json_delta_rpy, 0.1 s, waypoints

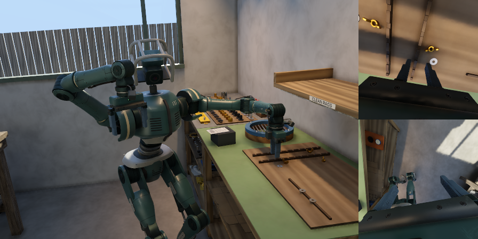R 383 -323 315, 0 0 -100, 0 -100 0, 110. L 526 338 56, 0 0 -100, 87 -50 0, 37. Base. Camera 1286 -753 623, -78 56 -28, 60 80 -7

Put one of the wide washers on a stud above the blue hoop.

{"right": {"position": {"x": 0.2, "y": -0.1, "z": -0.4}}, "left": {"position": {"x": 40.9, "y": -23.7, "z": 0.3}, "rotation": {"roll": 0.1, "pitch": -0.4, "yaw": -9.8}}}
